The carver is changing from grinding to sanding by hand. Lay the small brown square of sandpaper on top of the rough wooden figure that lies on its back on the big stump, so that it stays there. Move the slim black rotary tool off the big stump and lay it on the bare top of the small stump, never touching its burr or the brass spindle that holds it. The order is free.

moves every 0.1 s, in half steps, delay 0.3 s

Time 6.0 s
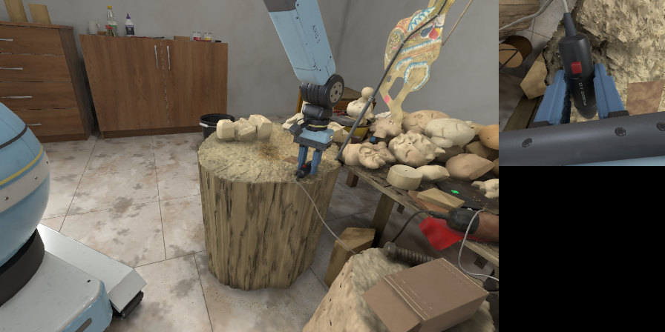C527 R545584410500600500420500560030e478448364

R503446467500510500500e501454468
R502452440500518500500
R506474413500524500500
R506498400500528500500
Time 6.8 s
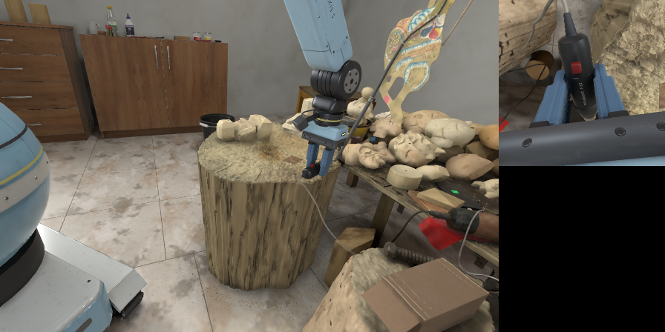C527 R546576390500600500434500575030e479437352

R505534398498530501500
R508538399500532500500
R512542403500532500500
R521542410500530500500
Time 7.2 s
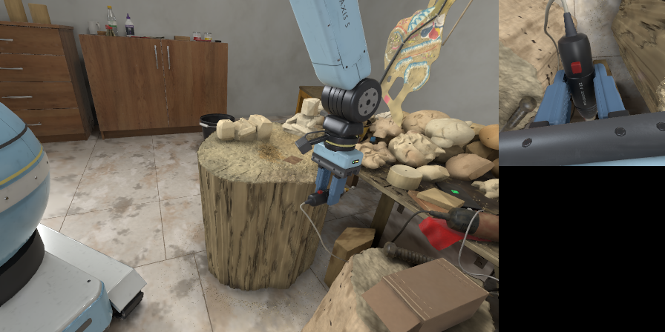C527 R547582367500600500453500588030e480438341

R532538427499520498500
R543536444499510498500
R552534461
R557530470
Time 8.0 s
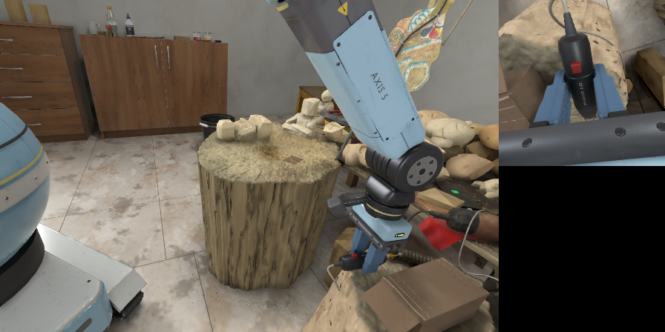C527 R562599338499600500477500597030e480464327

hold
hold
hold
R500500500
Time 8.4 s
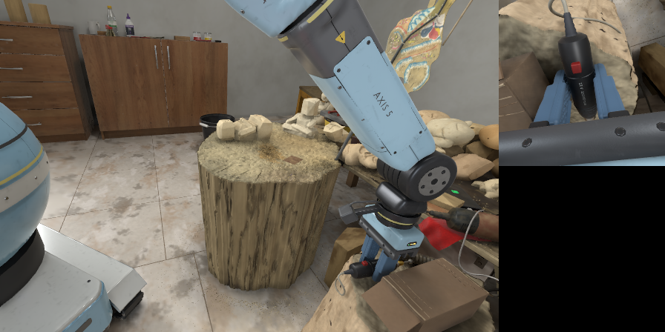C527 R566602337500600500477500597030e479474328

R500504500
R498506501
R498506501
R500508500
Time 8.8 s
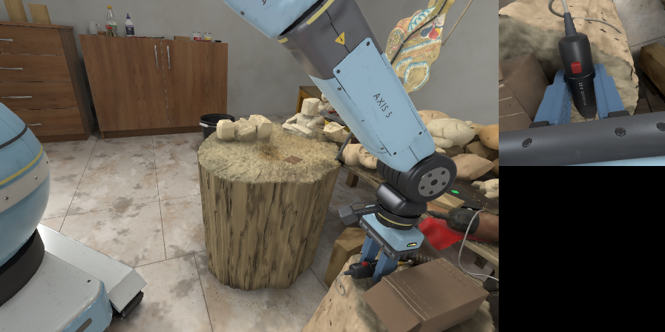C527 R566602337500600500477500597030e479474328

R500508500
R498496501
hold
hold
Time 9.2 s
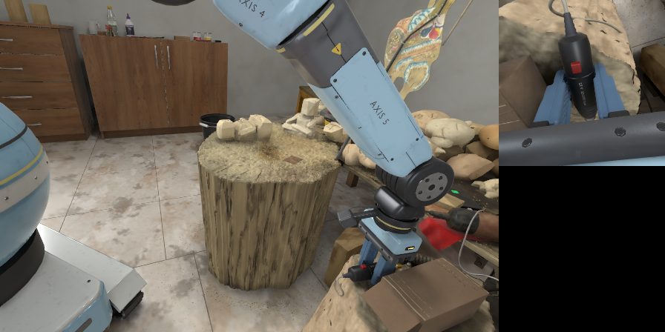C527 R566604337500600500477500597030e479477329

hold
hold
hold
R500496500500500500510
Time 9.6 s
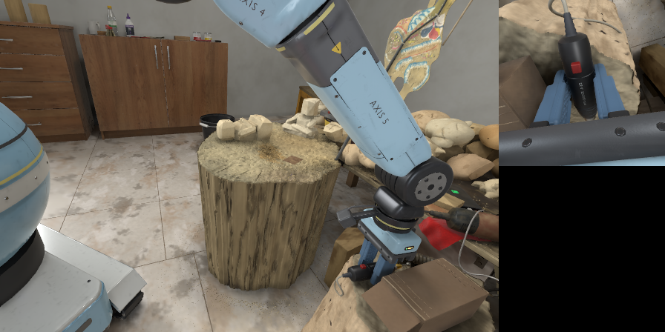C527 R566604337500600500477500597030e479476329

R499496498500502500509
hold
R500496500500500500500
hold
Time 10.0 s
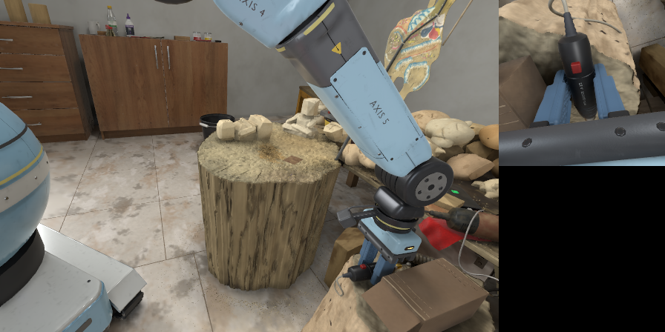C527 R566604337500600500477500597030e479476329

hold
hold
R500478500
R500456500
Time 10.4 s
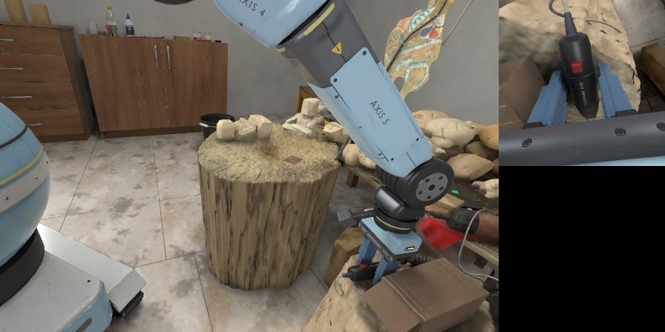C527 R566604337500600500477500597039e479476329

R500428500500504500500
R498410501500510500504
R498396505500518500500
R494398514500524500506
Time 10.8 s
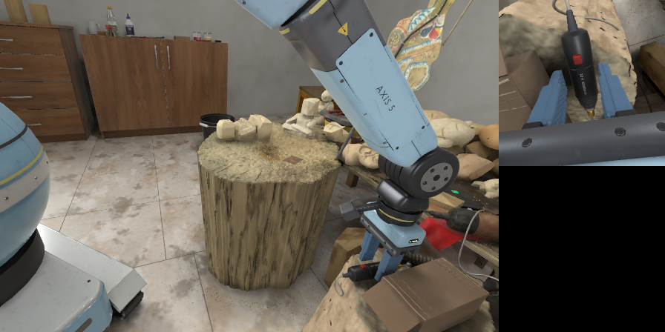C527 R566598337500600500477500597039e479472328

R487418543500526500500
R477444573501528502503
R470472593501528502500
R468488598500526500500
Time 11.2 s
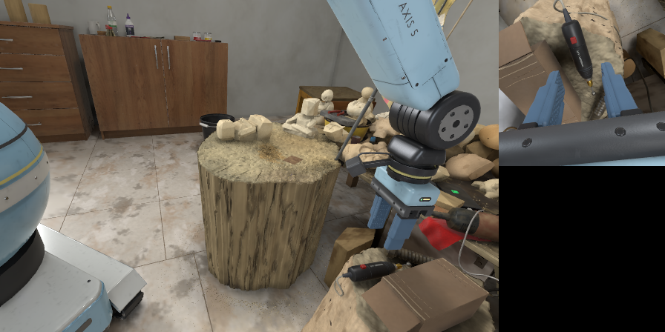C527 R565578339501600500492500600045e480450327

R468496603500524500500
R470496602500522500505
R467496601500522500500
R468498603500524500500
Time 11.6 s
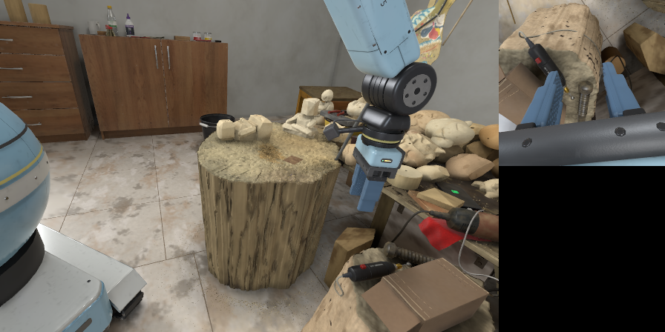C527 R559573359500600500512500599048e480439339

R468498603500524500500
R468496603500524500504
R469496600500524500500e485496567
R468496603500524500500
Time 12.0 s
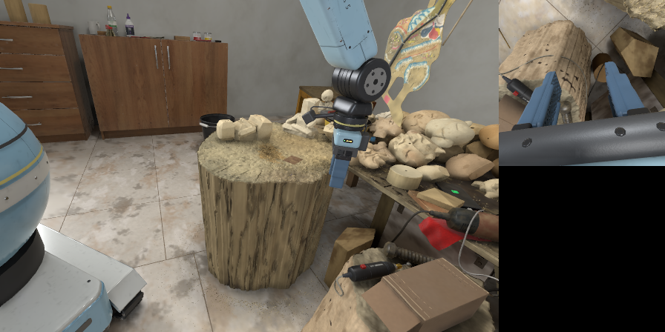C527 R552573381500600500529500596053e478435355

R467498601500524500500
R468496603500524500505
R469498600500524500500
R469502600500522500500
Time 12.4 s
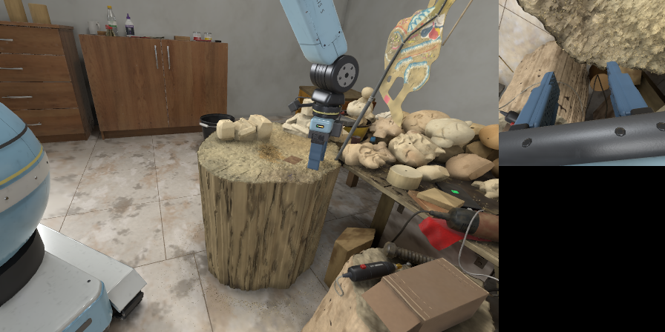C527 R546573403500600500546500589057e475434370

R474520584500520500500
R480540565500516500500
R487546536
R496536514502502499500
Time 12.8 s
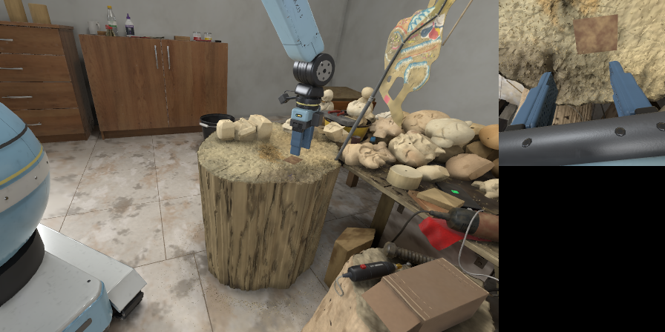C527 R539574424500600499560500580062e470435387

R501520502
hold
hold
hold
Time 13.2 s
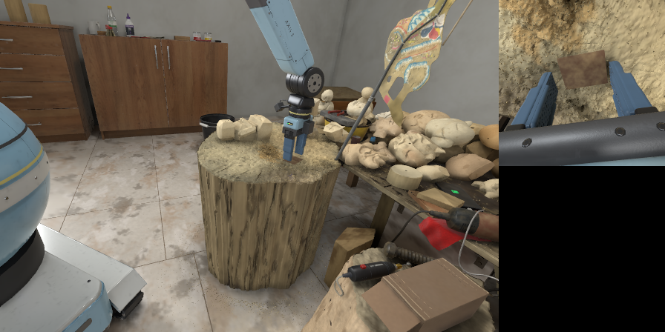C527 R537583431500600500565500576062e468444393

R498498501
R499502503500498500500
R501506502
R501508502
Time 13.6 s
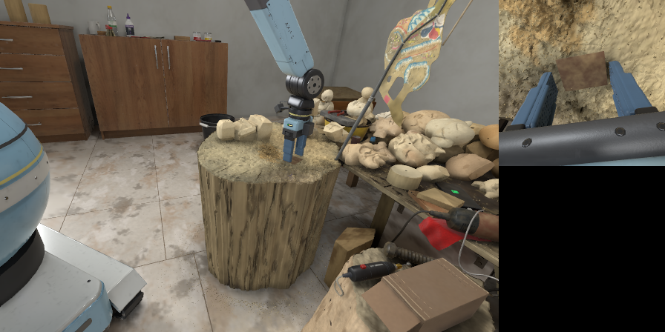C527 R537583431500600500565500576062e468445393

R500508500
R500510500
R500510500
R500498500
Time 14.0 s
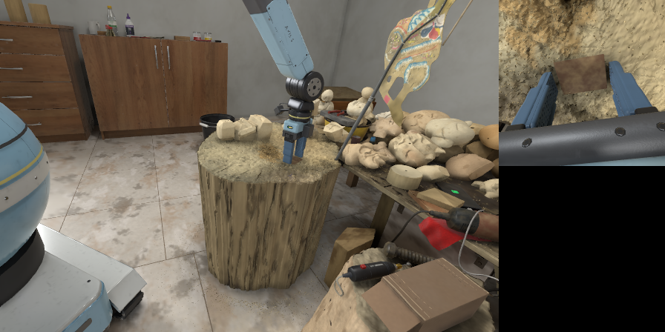C527 R537585432500600500564500577062e469447393

hold
hold
hold
hold
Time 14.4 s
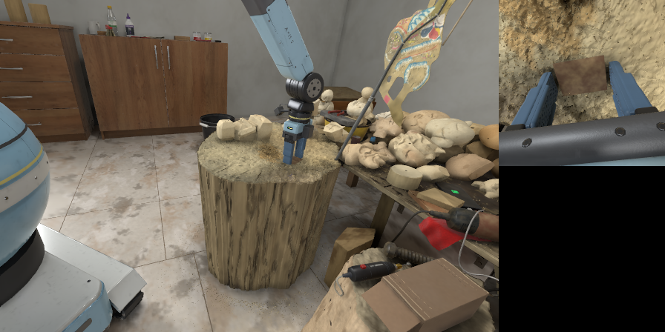C527 R537585432500600500564500577062e469448393

hold
hold
R498498501500500500481
hold
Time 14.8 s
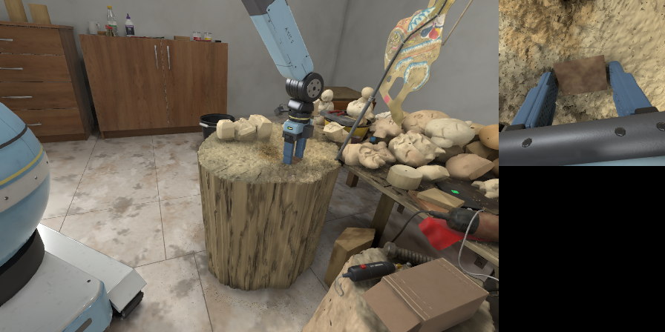C527 R537586432500600500564500577062e469448393

hold
hold
R500500500
hold
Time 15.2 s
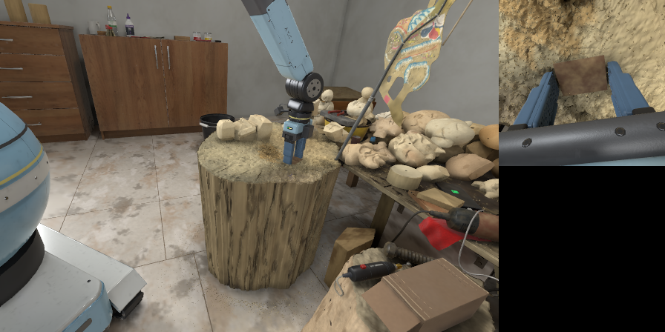C527 R537586432500600500564500577054e469448394

hold
hold
R500480500500502500500
R500458500500506500500
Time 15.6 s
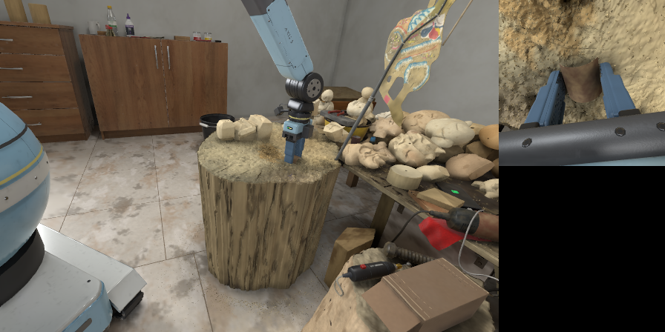C527 R537586432500600500564500577043e468448394

R500428500500510500500
R495412503500512500500
R487404518500516500500
R474410536500518500500
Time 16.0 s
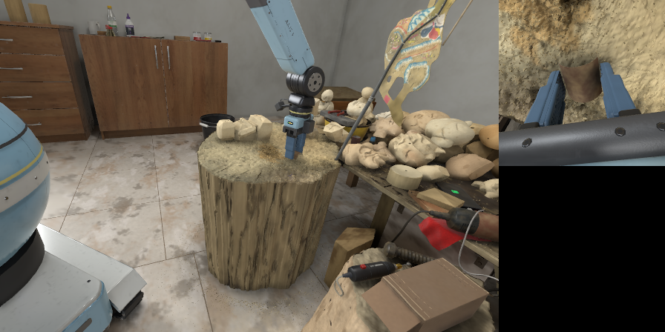C527 R537580432500600500566500575043e468444394

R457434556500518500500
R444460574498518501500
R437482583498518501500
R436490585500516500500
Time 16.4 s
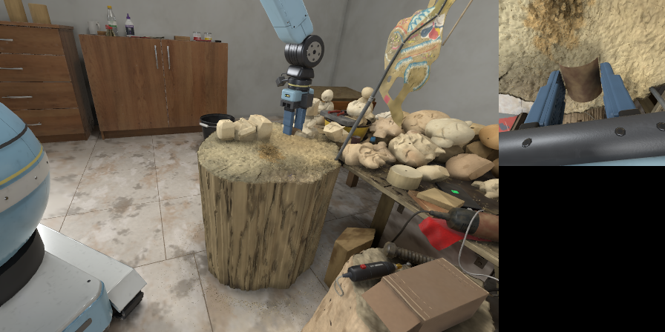C527 R534561437500600500575499566043e464428396

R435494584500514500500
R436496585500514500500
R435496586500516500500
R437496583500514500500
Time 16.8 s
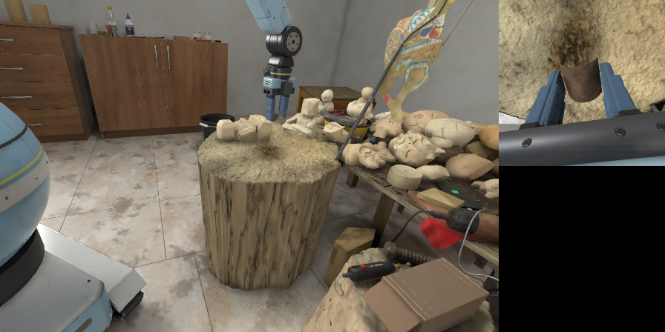C527 R520558455500600500583500556043e455422408

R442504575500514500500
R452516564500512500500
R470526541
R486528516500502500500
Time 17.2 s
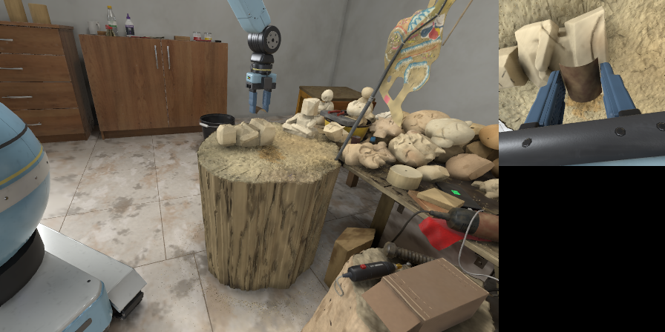C527 R507558473500600500588500547043e445422420

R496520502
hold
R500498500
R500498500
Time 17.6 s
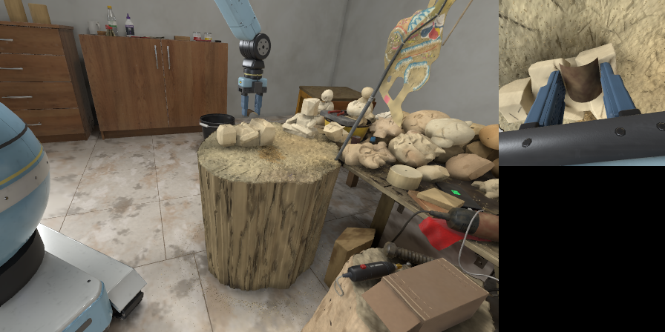C527 R501564480500600499590500543043e441427427

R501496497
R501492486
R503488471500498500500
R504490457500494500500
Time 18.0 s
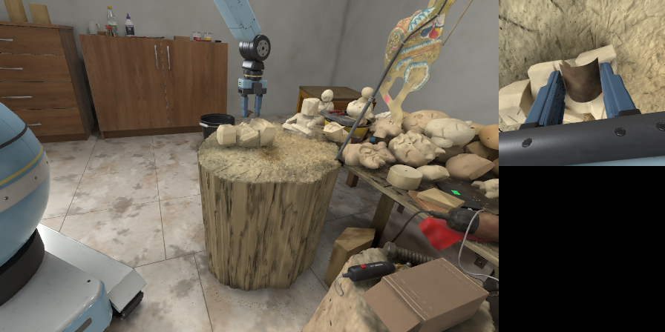C527 R501564480500600500590500543043e441428427

R506496447500494500500e522474468
R504502452500496500500
R505504466500496500500
R501504484
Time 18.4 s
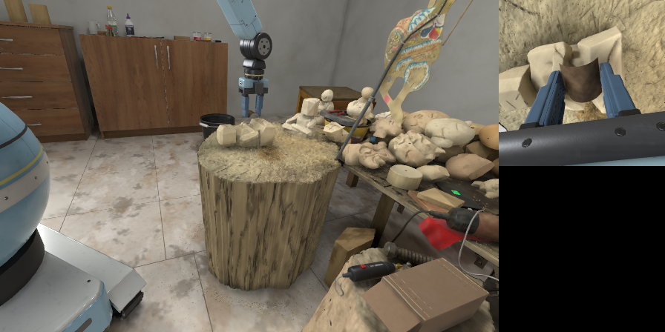C527 R502563473500600500589500545043e442424424

R501502493
hold
hold
R500504500
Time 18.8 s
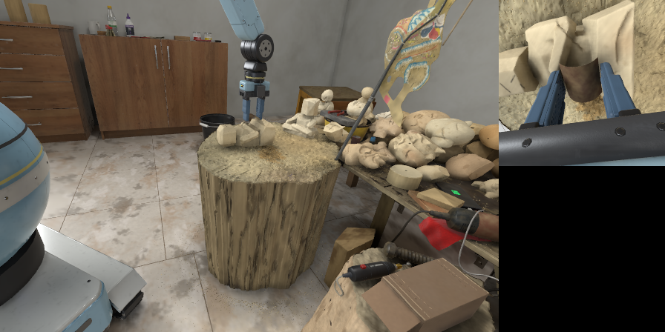C527 R503564466500600500588500547043e446422420

R500510500500500500520
hold
hold
hold
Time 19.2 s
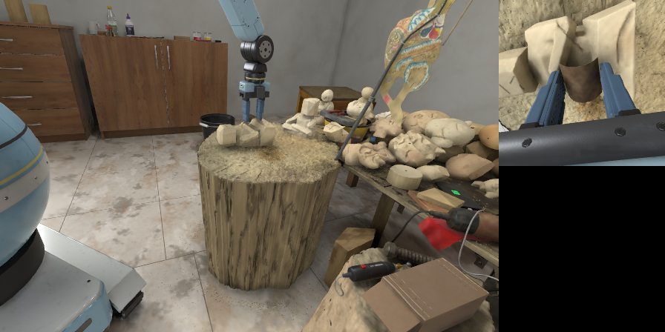C527 R503565466500600500588500547043e446422420

R498498501
hold
R500496500500500500505
R500484500
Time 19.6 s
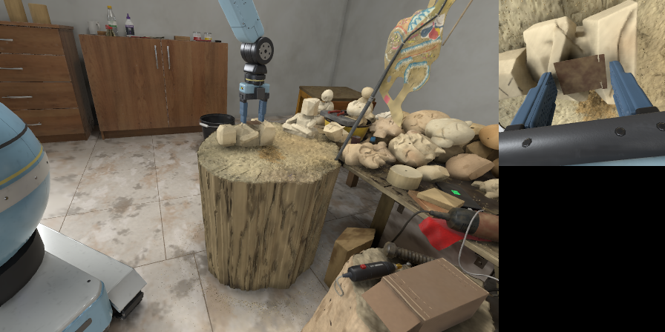C527 R503566466500600500588500547063e446423420

R500466500500500500509
R500444500
R500428500500500500510
R498422501
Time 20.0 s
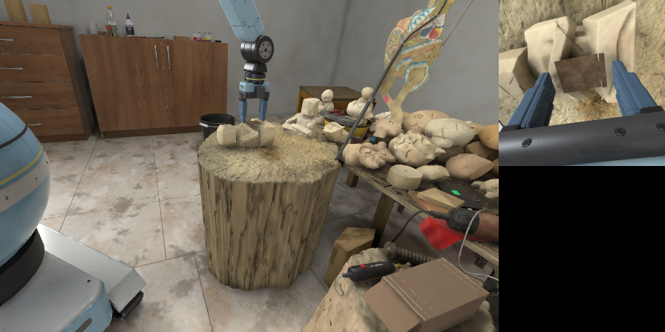C527 R503564467500600500588500547072e446422420

R497428499500500500508
R500446500
R500466500
R500484500
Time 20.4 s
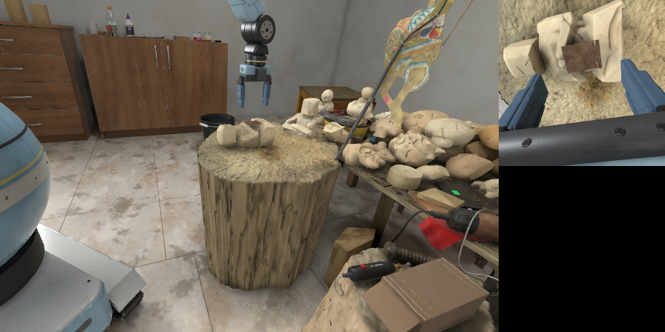C527 R503549466500600500588500547091e443412418

hold
hold
hold
hold
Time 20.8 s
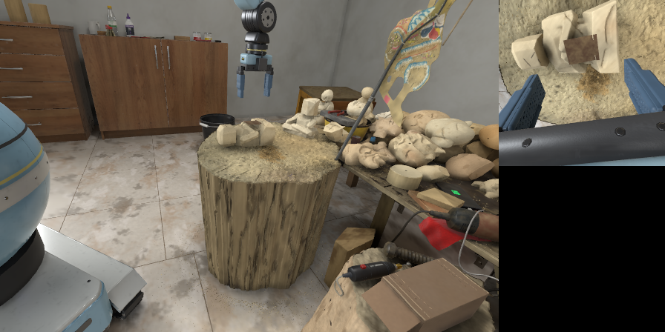C527 R503543466500600500588500547094e441406417

hold
R498496501
hold
hold
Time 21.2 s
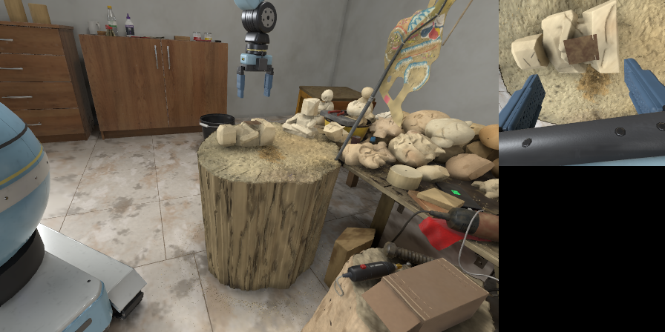C527 R503543466500600500588500547094e441406417

hold
R500498500
hold
hold
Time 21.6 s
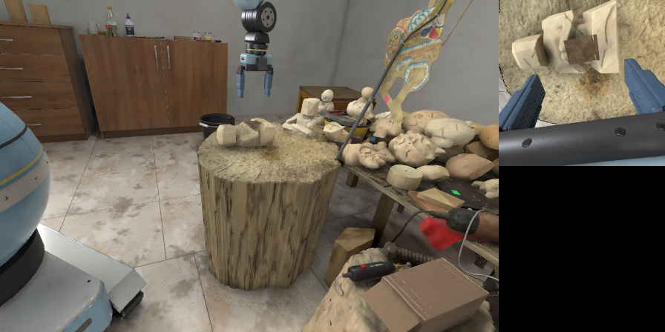C527 R503543467500600500588500547094e441406417

hold
hold
hold
hold
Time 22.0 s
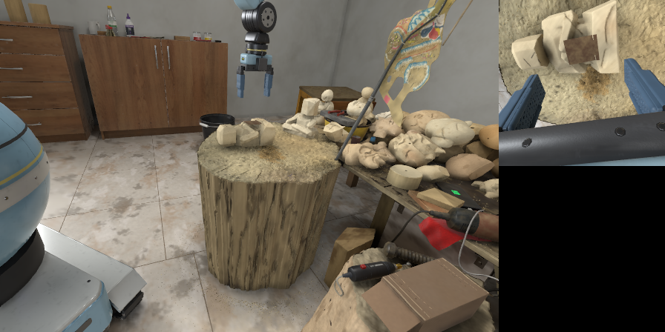C527 R503543467500600500588500547094e441406417

hold
hold
hold
hold
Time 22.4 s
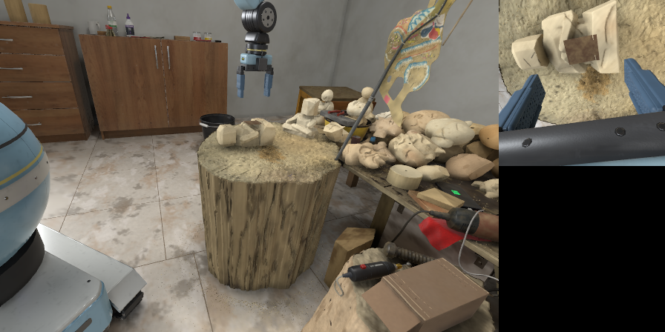C527 R503543467500600500588500547094e441406417

done
